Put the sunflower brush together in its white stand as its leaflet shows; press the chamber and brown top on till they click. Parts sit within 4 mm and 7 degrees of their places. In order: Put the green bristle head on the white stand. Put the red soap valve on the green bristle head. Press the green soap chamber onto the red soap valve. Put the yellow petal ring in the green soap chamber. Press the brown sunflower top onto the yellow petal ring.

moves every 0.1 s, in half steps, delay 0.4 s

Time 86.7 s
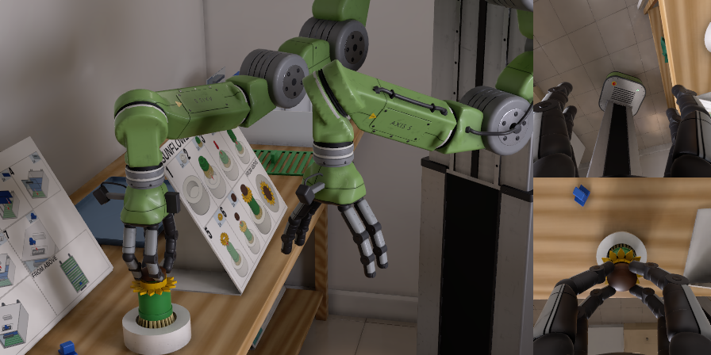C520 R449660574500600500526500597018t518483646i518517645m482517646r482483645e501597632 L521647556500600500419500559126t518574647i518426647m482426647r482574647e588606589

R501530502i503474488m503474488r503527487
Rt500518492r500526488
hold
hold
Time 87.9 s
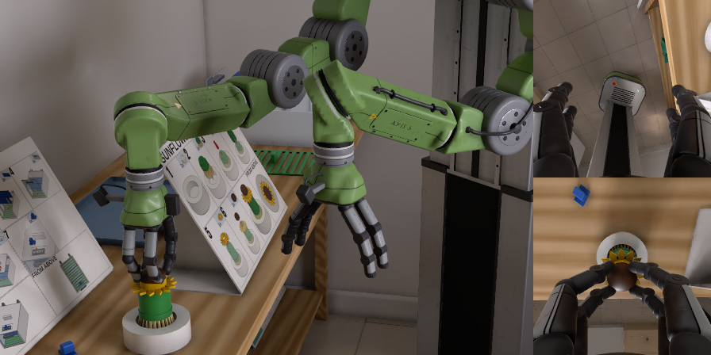C520 R449661574500600500526500597018t519483646i518517645m482517645r482483645e500597631 L521647556500600500419500559126t518574647i518426647m482426647r482574647e588606589

Rt499494500i500505500m500505500r500495500
Rt499492500i500508500m500508500r500492500
Rt499493500i500508501m500507501r500493501
Rt500497500i500504501m500504501r500496501
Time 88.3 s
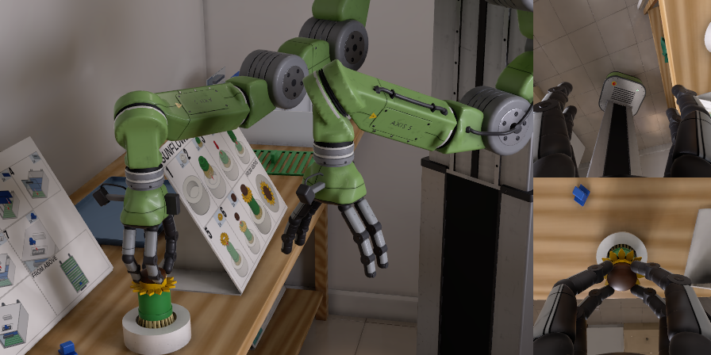C520 R449661574500600500526500597023t519481646i518519646m482519646r482480646e501597632 L521647557500600500419500559126t518574647i518426647m482426647r482574647e588606589

R501496502r500499501
R501482502
R503464503t500497500i500503500m500504500r500497500
R510446507t500493500i500507500m500507500r500493500
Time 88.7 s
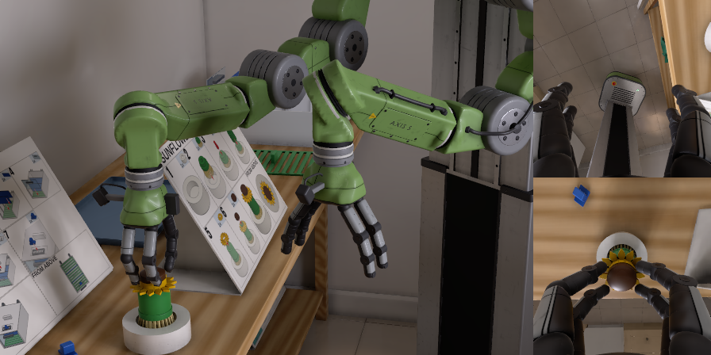C520 R449661574500600500526500597038t518473646i518527646m482526646r482473646e501597632 L521647556500600500419500559126t518574647i518426647m482426647r482574647e588606589

R521436514t500497500i500503500m500503500r500497500
R542444533t500494500i500506500m500506500r500494500
R564458552t500494500i500506500m500506500r500494500
R576478561i500506500
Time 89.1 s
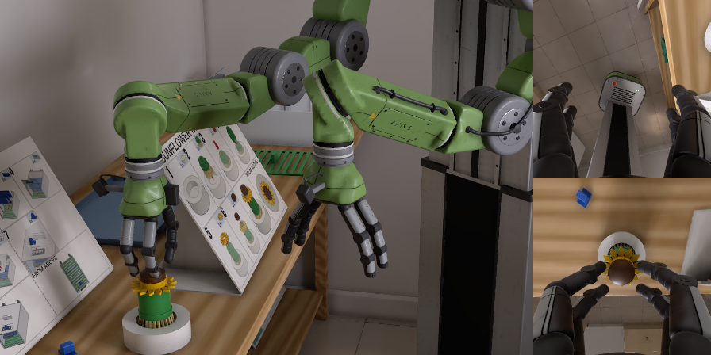C520 R449656575500600500526500597042t519471646i518528646m482529647r482471647e501596632 L521647557500600500419500559126t518574647i518426647m482426647r482574647e588606589

R579494564
R581502565
R580502563m500501500
R564502552e546516549
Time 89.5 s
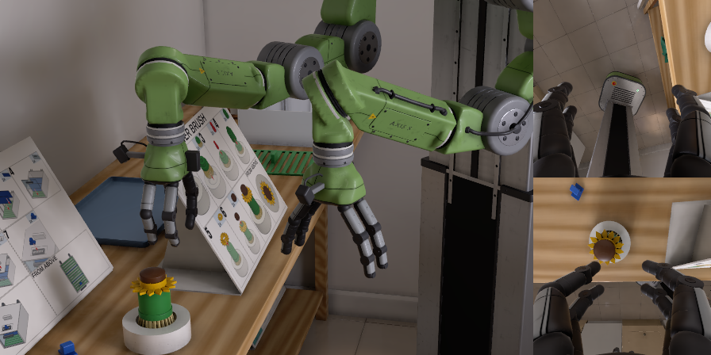C520 R459645582499600499526501597056t519463646i518535646m482536647r482464647e508595639 L521647556500600500419500559126t518574647i518426647m482426647r482574647e588606589

R546502536
R525502520
hold
hold
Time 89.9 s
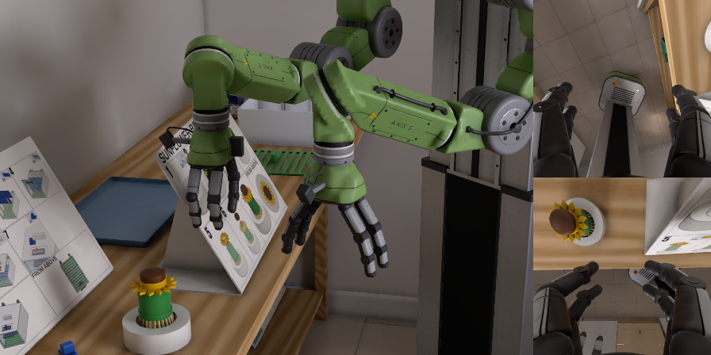C520 R476645596499600499526501597060t519462646i518538646m482538647r482463647e522599654 L521647557500600500419500559126t518574647i518426647m482426647r482574647e588606589

hold
hold
hold
hold
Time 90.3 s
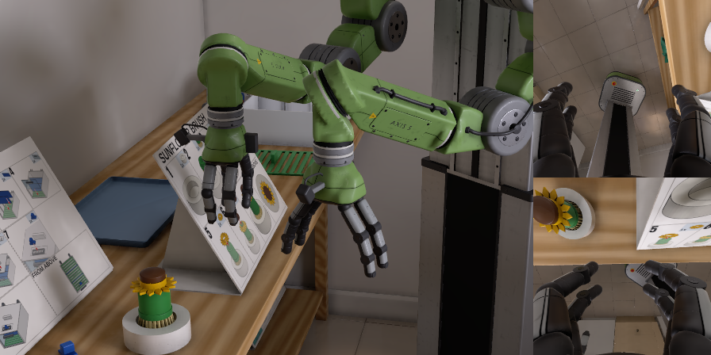C520 R480645599500600500526501597060t519462646i518538646m482538647r482463647e527600659 L521647556500600500419500559126t518574647i518426647m482426647r482574647e587606589

hold
R502500501
hold
hold
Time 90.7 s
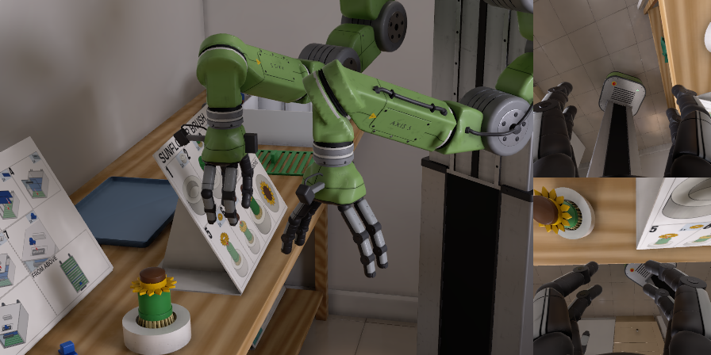C520 R480645599500600500526500597060t519462646i518538646m482538647r482463647e526600658 L521647557500600500419500559126t518574647i518426647m482426647r482574647e588606589

hold
hold
hold
hold
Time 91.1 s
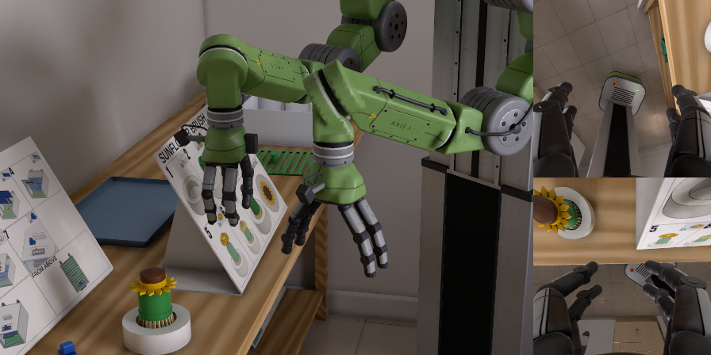C520 R480645599500600500526500597060t519462646i518538646m482538647r482463647e526600658 L521647557500600500419500559126t518574647i518426647m482426647r482574647e588606589

hold
hold
hold
hold
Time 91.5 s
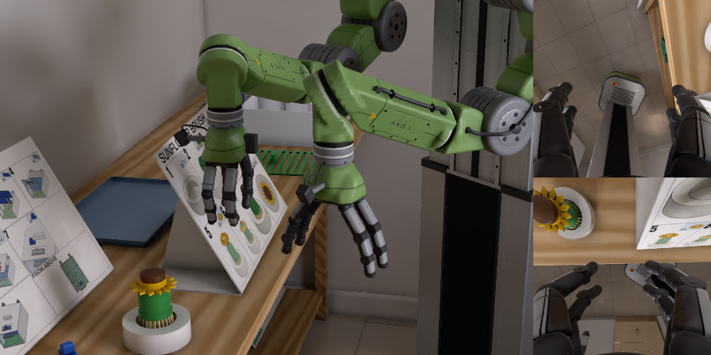C520 R480645599500600500526500597060t519462646i518538646m482538647r482463647e526600658 L521647557500600500419500559126t518574647i518426647m482426647r482574647e588606589

done
